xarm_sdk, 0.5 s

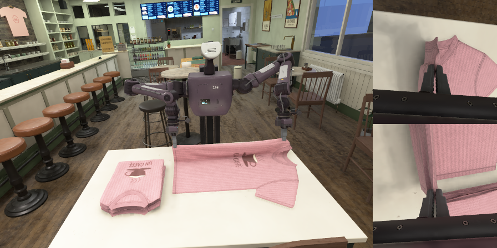R 404 -222 126, 26 2 -97, 96 6 26, 4. L 361 410 125, 26 2 -97, 96 6 26, 4. Base. Camera 1468 -55 752, -91 -8 -42, -5 100 -7
right.set_servo_cartesian([404.3, -222.3, 125.5, 165.0, -0.1, 93.6])
right.set_gripper_position(32)
left.set_servo_cartesian([361.1, 409.8, 124.5, 165.0, 0.0, 93.7])
left.set_gripper_position(29)
base.move(0.0, 0.0, 0.0)

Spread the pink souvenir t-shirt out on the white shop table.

right.set_servo_cartesian([427.7, -220.9, 142.4, 165.4, 0.1, 93.6])
right.set_gripper_position(13)
left.set_servo_cartesian([384.6, 411.9, 142.9, 165.4, -0.1, 93.7])
left.set_gripper_position(20)
base.move(-0.1, 0.0, 0.0)
